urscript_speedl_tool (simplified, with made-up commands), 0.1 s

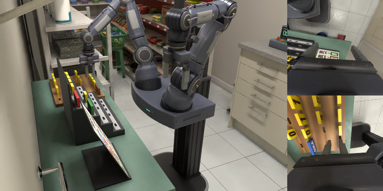R -318 598 1483, 0 100 0, 92 0 39, 26. L 117 393 912, 0 100 0, 49 0 -87, 110. Base. Camera 724, 0 45 89, 100 0 0

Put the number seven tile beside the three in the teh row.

right: speedl(in_tool([0.201, 0.062, 0.056, 0.00, 0.00, 0.00]), a=5)
right: rq_move(195)
left: speedl(in_tool([0.003, -0.003, -0.002, 0.00, 0.00, 0.00]), a=5)
left: rq_move(0)
set_base([0.000, 0.000, 0.00])
